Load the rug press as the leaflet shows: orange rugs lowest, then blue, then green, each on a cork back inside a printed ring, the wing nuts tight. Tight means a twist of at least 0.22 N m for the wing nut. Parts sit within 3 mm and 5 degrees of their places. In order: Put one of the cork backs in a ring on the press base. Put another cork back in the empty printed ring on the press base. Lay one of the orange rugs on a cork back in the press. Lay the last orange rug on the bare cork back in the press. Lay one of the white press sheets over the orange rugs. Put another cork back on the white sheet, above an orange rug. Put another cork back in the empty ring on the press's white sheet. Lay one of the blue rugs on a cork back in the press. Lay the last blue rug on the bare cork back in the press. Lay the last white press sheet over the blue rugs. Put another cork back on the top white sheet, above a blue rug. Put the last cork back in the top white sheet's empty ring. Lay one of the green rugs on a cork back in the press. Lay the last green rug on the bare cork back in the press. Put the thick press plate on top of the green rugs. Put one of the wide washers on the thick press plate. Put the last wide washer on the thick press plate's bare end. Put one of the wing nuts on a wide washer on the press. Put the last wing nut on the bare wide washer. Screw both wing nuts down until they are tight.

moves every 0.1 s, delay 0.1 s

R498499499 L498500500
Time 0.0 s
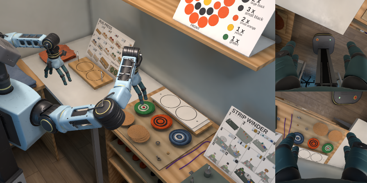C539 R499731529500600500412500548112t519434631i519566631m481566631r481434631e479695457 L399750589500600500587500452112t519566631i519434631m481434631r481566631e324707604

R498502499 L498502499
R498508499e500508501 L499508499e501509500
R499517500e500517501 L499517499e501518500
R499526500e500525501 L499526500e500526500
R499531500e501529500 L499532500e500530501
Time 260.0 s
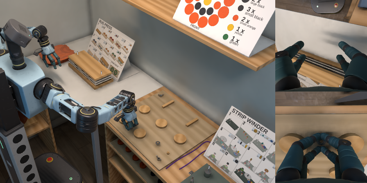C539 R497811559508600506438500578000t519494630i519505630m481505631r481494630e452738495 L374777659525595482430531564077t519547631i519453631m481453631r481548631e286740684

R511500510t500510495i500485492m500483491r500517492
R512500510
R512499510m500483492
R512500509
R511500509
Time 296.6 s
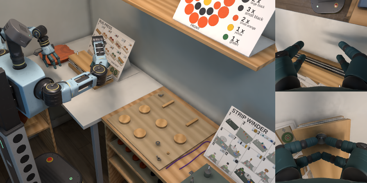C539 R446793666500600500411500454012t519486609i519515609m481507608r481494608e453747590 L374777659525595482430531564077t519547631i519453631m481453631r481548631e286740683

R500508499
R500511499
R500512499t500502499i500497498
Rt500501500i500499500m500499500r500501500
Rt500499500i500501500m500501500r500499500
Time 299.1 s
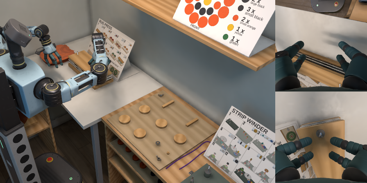C539 R447785662501600500410501456033t519475609i519525609m481524609r481475609e456743587 L378777665525595481430531564077t519547631i519453631m481453631r481548631e290740685

R517490430500519500500 L532500538
R519495420500521501500 L526500530
R519498415499522501500 L515500517
R519499414499522501500
R519499414498521501500e513502420
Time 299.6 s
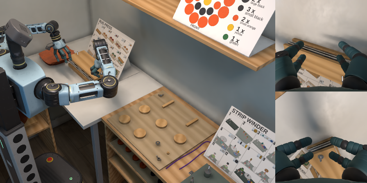C539 R455782630501600502401502484033t519475609i519525609m481524609r481475609e471747556 L388778677525595481430531564077t519547631i519453631m481453631r481548631e299740688

R519499415498521501500e505497415
R519500415498521501500e495493414
R519500415498522501500
R518499415498522501500 L500499500
R518499414498521501500
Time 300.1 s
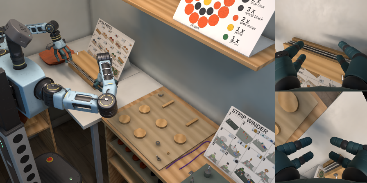C539 R463782594501600502401501516033t519475609i519525609m481524609r481475609e468744518 L388778677525595482430531564077t519547631i519453631m481453631r481548631e299740688

R518499414498521501500
R518499415499521501500
R518499415499522500500
R518499415499522500500e433490447
R518499415499522500500
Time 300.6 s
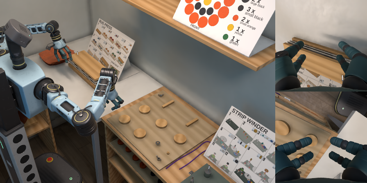C539 R471782557501600501411500546033t519475609i519525609m481524609r481475609e442738486 L388778677525595482430531564077t519547631i519453631m481453631r481548631e299740688

R518499415499521500500
R519499415499521500500
R519499415498521500500
R519499415498522500500e461497490
R518499415498522500500e468499493
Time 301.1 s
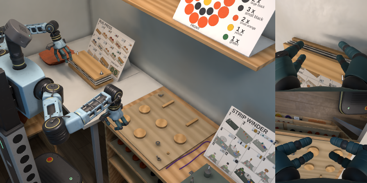C539 R480782521500600501430499572033t519475609i519525609m481524609r481475609e418736476 L388778677525595482430531564077t519547631i519453631m481453631r481548631e299740688

R518499415499522500500e478500496
R518499414499522500500e486498498
R517499414499522500500e493499499
R516499414498523499500 L499500499
R513499415498527499500
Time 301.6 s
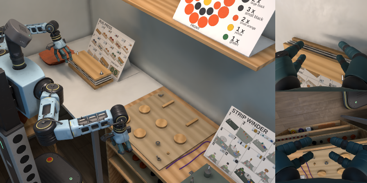C539 R488782485500600502457498590033t519475609i519525609m481524609r481475609e412736475 L388778677525595482430531564077t519547631i519453631m481453631r481548631e299740688

R508499416498531499500
R498499416498528500500
R488499415498522500500
R476499417498518500500
R466499421498518499500
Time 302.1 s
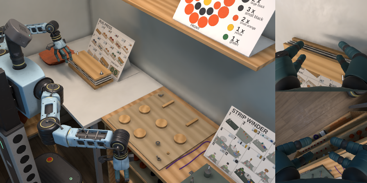C539 R487782449500600502493498600033t519475609i519525609m481524609r481475609e416735476 L389778676525595482430531564077t519547631i519453631m481453631r481548631e299740688

R456499427498518499500
R451498434498519500500
R456498447498516500500
R465498461498513501500
R479499478
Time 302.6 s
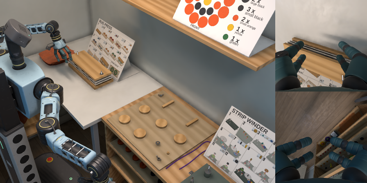C539 R471782424501600502516498599033t519475609i519525609m481524609r481475609e415735475 L388777676525595482430531564077t519547631i519453631m481453631r481548631e299740688

hold
R496499497499501500500
R498499499
hold
hold
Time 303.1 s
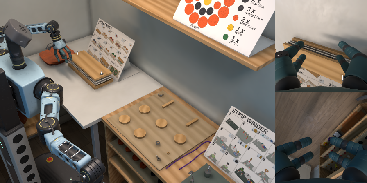C539 R467782420501600501521499598033t519475609i519525609m481524609r481475609e415735475 L388778676525595482430531564077t519547631i519453631m481453631r481548631e299740688

hold
R499499501 L499500501
R498499502 L499500502
hold
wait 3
B496500504
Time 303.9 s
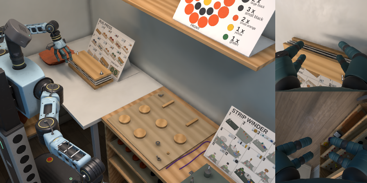C539 R467782421501600500521499598033t519475609i519525609m481524609r481475609e414735475 L388778677525595482430531564077t519547631i519453631m481453631r481548631e299740688

B486499516
B471497533
B457495549
B447493561
B442492567
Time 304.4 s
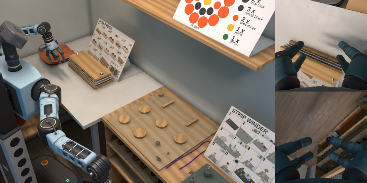C539 R474781423501600500510500600033t519475609i519525609m481524609r481475609e416735471 L369778670527595485423531556077t519547631i519453631m481453631r481547631e274740666

B441492567
B446493562
B455494552
B468496538
B482498521
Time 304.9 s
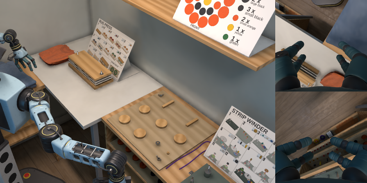C539 R488782430501600501488499599033t519475609i519525609m481524609r481475609e421735465 L331777647530595491413531538077t519547631i519453631m481453631r481548631e242740627

B497498511
B510495516
B521491532
B529487548
B535484560
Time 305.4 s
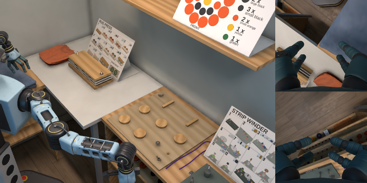C539 R501781447501600501479499598033t519475609i519525609m481524609r481475609e433735479 L325777649531595494410531530077t519547631i519453631m481453631r481547631e239740623

B539482567
B540482570
B539483568
R498498500 B535484561
B529487550
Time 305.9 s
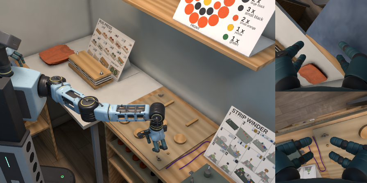C539 R531782508500600501456499590033t519475609i519525609m481524609r481475609e457735522 L312778662531595501405531507077t519547631i519453631m481453631r481547631e234740615

B520490536
B511495519
hold
hold
hold
